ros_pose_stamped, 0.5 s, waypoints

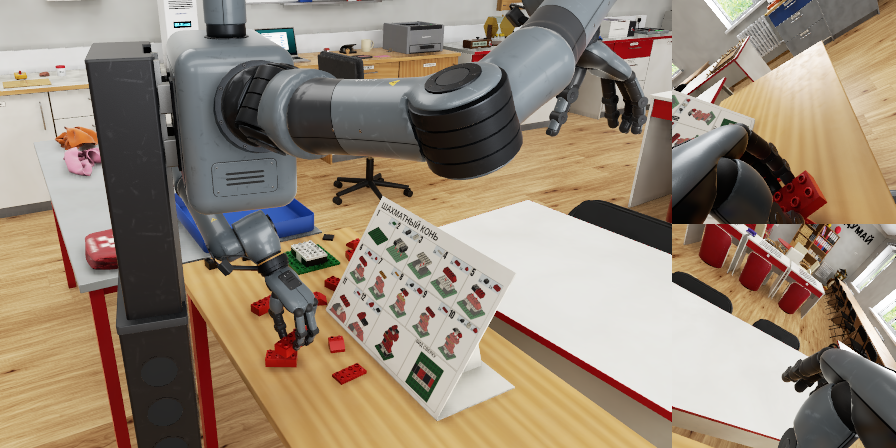R 553 -243 533, 1 0 -100, 100 0 1, 96, tips 17 -13 122, 29 106 123, 6 107 125, -18 107 121. L 137 -11 78, -1 0 -100, -57 82 0, 25, tips 16 -24 123, 25 -66 125, 6 -66 124, -13 -41 59. Base. Camera -75 -977 760, 27 87 -40, 96 -30 0
right_pose: {position: {x: 0.5526, y: -0.2430, z: 0.5335}, orientation: {x: 0.706, y: 0.708, z: 0.003, w: 0.002}}
right_gripper: {position: 0.0960}
right_thumb: {thumb_x: 0.0169, thumb_y: -0.0127, thumb_z: 0.1219}
right_index: {index_x: 0.0291, index_y: 0.1060, index_z: 0.1235}
right_middle: {middle_x: 0.0056, middle_y: 0.1070, middle_z: 0.1246}
right_ring: {ring_x: -0.0180, ring_y: 0.1068, ring_z: 0.1211}
left_pose: {position: {x: 0.1366, y: -0.0109, z: 0.0776}, orientation: {x: 0.300, y: -0.954, z: 0.000, w: 0.004}}
left_gripper: {position: 0.0254}
left_thumb: {thumb_x: 0.0160, thumb_y: -0.0237, thumb_z: 0.1235}
left_index: {index_x: 0.0252, index_y: -0.0657, index_z: 0.1249}
left_middle: {middle_x: 0.0056, middle_y: -0.0655, middle_z: 0.1244}
left_ring: {ring_x: -0.0133, ring_y: -0.0406, ring_z: 0.0586}
base: {forward: 0.0000, left: 0.0000, turn_left: 0.000}

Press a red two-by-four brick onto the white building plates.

right_pose: {position: {x: 0.5530, y: -0.2429, z: 0.5331}, orientation: {x: 0.706, y: 0.708, z: 0.003, w: 0.003}}
left_pose: {position: {x: 0.1822, y: 0.1279, z: 0.0828}, orientation: {x: 0.526, y: -0.851, z: -0.004, w: 0.000}}
left_gripper: {position: 0.0108}
left_thumb: {thumb_x: 0.0210, thumb_y: -0.0557, thumb_z: 0.1125}
left_index: {index_x: 0.0243, index_y: -0.0491, index_z: 0.1196}
left_middle: {middle_x: 0.0056, middle_y: -0.0496, middle_z: 0.1176}
left_ring: {ring_x: -0.0133, ring_y: -0.0414, ring_z: 0.0578}
